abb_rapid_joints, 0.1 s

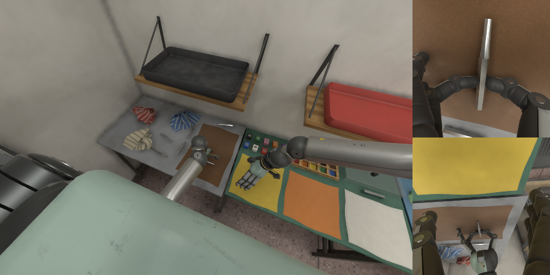R joints 87 26 -125 101 -35 -3 -20, 462 -41 107, 0 34 -94, -100 0 0, 126, tips 0 -75 145, 23 74 147, 0 74 147, -23 74 147. L joints -1 -2 -9 92 31 -82 -22, 487 202 7, 15 0 -99, -99 0 -15, 8, tips 0 15 129, 23 -78 145, 0 -11 131, -23 -87 142. Torso joints 829. Base. Head 23 54. Camera 122 28 805, 53 23 -81, 39 -92 0
T_ROB_R: MoveAbsJ [86.5,26.2,-125.1,101.0,-35.1,-3.4,-19.6], vmax, fine, tool0;
T_ROB_R: g_MoveTo 126.1;
T_ROB_R: Set_thumb [0.0,-75.3,145.1];
T_ROB_R: Set_index [23.0,73.6,146.7];
T_ROB_R: Set_middle [0.0,73.6,146.7];
T_ROB_R: Set_ring [-23.0,73.6,146.7];
T_ROB_L: MoveAbsJ [-0.5,-2.4,-8.8,92.5,30.8,-82.3,-22.2], vmax, fine, tool0;
T_ROB_L: g_MoveTo 7.6;
T_ROB_L: Set_thumb [0.0,14.6,128.9];
T_ROB_L: Set_index [23.0,-77.7,144.9];
T_ROB_L: Set_middle [0.0,-10.7,130.9];
T_ROB_L: Set_ring [-23.0,-86.7,141.5];
Set_torso [829.1];
Set_base [0.0,0.0,0.0];
Set_head [22.8,54.4];

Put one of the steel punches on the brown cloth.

T_ROB_L: MoveAbsJ [-0.6,-2.4,-8.8,92.5,30.8,-82.3,-22.2], vmax, fine, tool0;
T_ROB_L: g_MoveTo 0.0;
T_ROB_L: Set_thumb [0.0,13.6,128.9];
T_ROB_L: Set_index [23.0,-77.3,145.0];
T_ROB_L: Set_middle [0.0,-8.7,129.9];
T_ROB_L: Set_ring [-23.0,-88.6,140.8];
Set_head [22.6,54.3];
